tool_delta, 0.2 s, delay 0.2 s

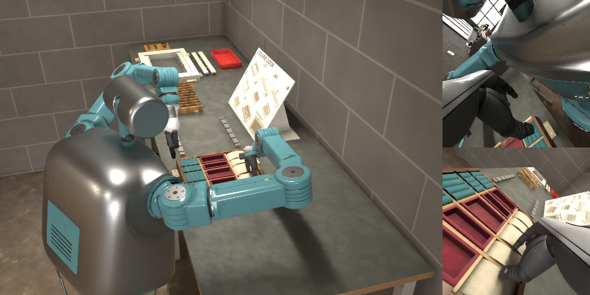R 89 920 1345, -1 100 1, -26 -1 97, 26, tips 15 18 125, 15 74 126, 7 44 64. L -170 753 1240, 1 100 2, -26 -1 97, 39, tips 15 -10 124, 15 -84 125, 6 -43 74. Base. Camera 978, -1 52 86, 100 2 0

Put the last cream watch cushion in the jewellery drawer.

R501492470500500500508t500495500i500505499m500499509 L515503478500500500501t500501500i500500500m500500500 B500500500
